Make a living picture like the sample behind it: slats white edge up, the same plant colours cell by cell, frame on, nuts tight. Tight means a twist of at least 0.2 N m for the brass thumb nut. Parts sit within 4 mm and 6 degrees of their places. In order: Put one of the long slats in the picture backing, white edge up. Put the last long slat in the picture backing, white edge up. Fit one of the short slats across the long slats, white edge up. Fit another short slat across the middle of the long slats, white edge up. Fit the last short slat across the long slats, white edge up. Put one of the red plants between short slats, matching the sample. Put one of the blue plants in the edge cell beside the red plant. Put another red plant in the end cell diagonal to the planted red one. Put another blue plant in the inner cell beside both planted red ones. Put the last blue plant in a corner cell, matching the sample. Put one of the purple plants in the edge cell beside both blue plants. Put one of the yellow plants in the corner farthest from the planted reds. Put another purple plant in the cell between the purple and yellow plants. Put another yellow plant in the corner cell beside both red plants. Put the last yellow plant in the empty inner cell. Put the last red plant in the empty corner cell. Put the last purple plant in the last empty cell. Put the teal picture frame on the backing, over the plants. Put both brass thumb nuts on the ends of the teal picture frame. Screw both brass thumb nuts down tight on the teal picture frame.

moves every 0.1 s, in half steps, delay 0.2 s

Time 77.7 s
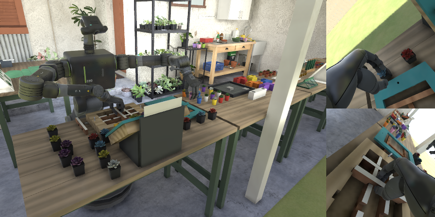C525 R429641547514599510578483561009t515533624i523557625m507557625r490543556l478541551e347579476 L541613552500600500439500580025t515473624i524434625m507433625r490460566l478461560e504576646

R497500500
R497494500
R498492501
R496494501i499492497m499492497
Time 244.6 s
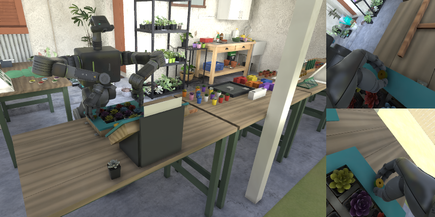C525 R400634520500600500449500414020t515528624i524564625m505563626r490543556l478542551e344560516 L462634567500600500503500400020t515471625i524437625m507435625r490457556l478458551e488566610

R500498503500390500500t500496500i500504500m500506499r500499502l500499501 L504498502500390500500t500505500i500495500m500495500r500501502l500501501
R500498503500384500500r500499504l501498503 L501500502500384500500m500497500r500502504l500500503e543510558
R498498504500384500500r500497504l501498506 L501498502500384500500r500501503l500501503
R497498502499384498500i500501500m501501500r500499505l500499504 L500496503500386500500m499500500r500501506l501503504e546496583
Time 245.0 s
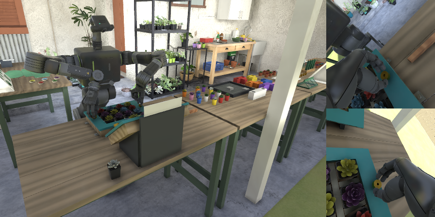C525 R400633520500600500495500400025t515526624i524566625m506566625r490542556l478542551e333559516 L462633567500600500550500413025t515473625i524434625m507432625r490457557l478458551e492568615

R498498501499392498500 L501496504498392501500l501502505
R498496501499400498500i500501500r500500502l500500502 L501498504498400501500r500501505l500500503e534488581
R500498503500412500500r500500502 L501500504498412501500r500500502l500500503
R500498500502422499500r500500502 L501498502498422501500r500500502
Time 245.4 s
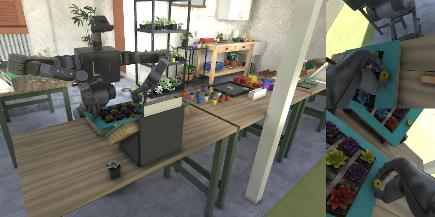C525 R400633521499600500568500426030t515524624i524569625m506570625r490540562l478540556e309563520 L462632567501600500597500475030t514476625i524431625m506430625r490459563l479461556e501568630

R500498500502428499500r500500502l501500502e482496509 L500498503500430500500e513480558
R500498500499432498500r500500502e493504503 L500498503500432500500
R500498500499430498500r500500502e499524496 L500498503499432498500
R498500501500430500500l500499501e504542492 L500498503497430500500
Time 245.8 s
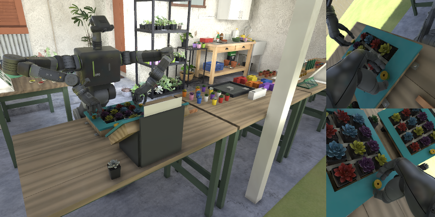C525 R400633521499600501597501474030t515524624i524569625m507569625r490540564l478540558e301564524 L462633567500600500595500531030t514476625i524431625m506430625r490460566l478461559e505565643

R498498501500430500500e511544488 L498498501500430500500
R500496503499440498500e518538488 L498496501500440500500
R500496503499452498500 L498496501500456500500
R500498503500462500500e520522489 L498498501498464501500
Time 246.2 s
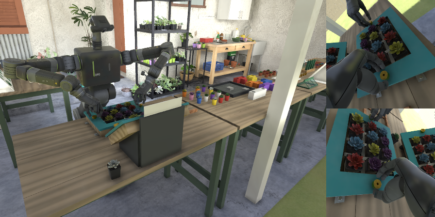C525 R400633520500600500596500527030t515524624i524569625m507569625r490540566l478539560e303572522 L462633568500600500566499575030t514476625i524431625m506430625r490460566l478461559e504553651

R500498503500464500500 L500498500500466500500
R500500503500466500500 L500498503500464500500
R500496500500466500500 L500496503500466500500e458430472
R498498501500464500500 L498498504500464500500e478464485
